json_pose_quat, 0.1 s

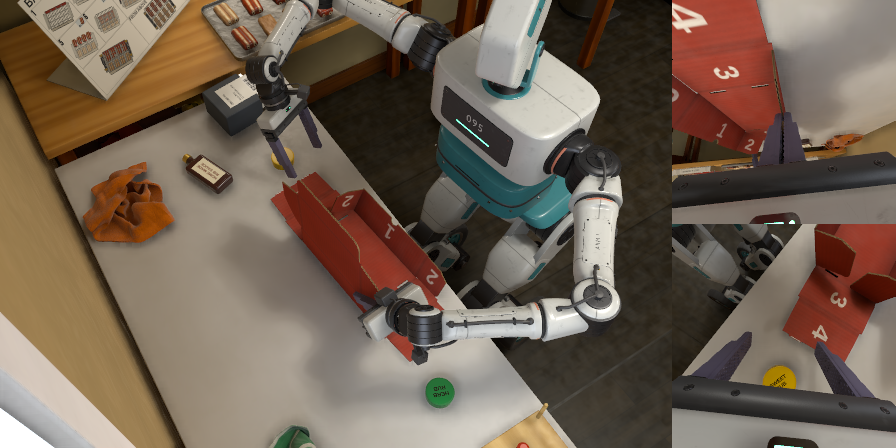R 393 -308 49, -8 38 -92, 93 35 6, 104. L 534 90 76, -3 -73 -69, 100 -3 -2, 2. Base. Camera 959 613 1388, -32 -45 -84, -78 62 -3
{"right": {"position": [0.393, -0.308, 0.049], "rotation": [0.144, -0.554, -0.809, -0.137], "gripper": 0.104}, "left": {"position": [0.534, 0.090, 0.076], "rotation": [0.271, 0.655, 0.643, -0.290], "gripper": 0.002}, "base": [0.000, 0.000, 0.000]}

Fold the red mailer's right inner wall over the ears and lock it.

{"right": {"position": [0.391, -0.312, 0.031], "rotation": [0.157, -0.592, -0.779, -0.134]}, "left": {"position": [0.534, 0.097, 0.084], "rotation": [0.291, 0.646, 0.633, -0.310], "gripper": 0.000}}
